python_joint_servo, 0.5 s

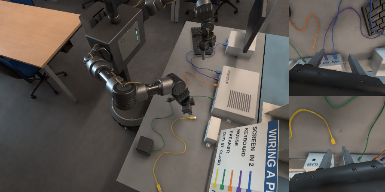R joints 107 27 -111 90 -59 4 124, 646 -179 938, 30 18 -93, -51 86 0, 33. L joints 117 32 -112 102 -70 9 142, 584 228 992, 24 -7 -97, 30 95 0, 75. Torso joints 667. Base. Camera 735 -666 1868, -34 40 -85, 85 52 -10
right.servo_j([1.875, 0.470, -1.942, 1.566, -1.032, 0.075, 2.165])
right.gripper.move(0.033)
left.servo_j([2.045, 0.563, -1.947, 1.775, -1.215, 0.164, 2.485])
left.gripper.move(0.075)
torso.move(0.667)
base.move(0.000, 0.000, 0.000)

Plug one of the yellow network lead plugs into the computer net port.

right.servo_j([1.835, 0.498, -1.958, 1.542, -1.009, 0.074, 2.085])
right.gripper.move(0.036)
left.servo_j([2.045, 0.562, -1.947, 1.775, -1.215, 0.164, 2.486])
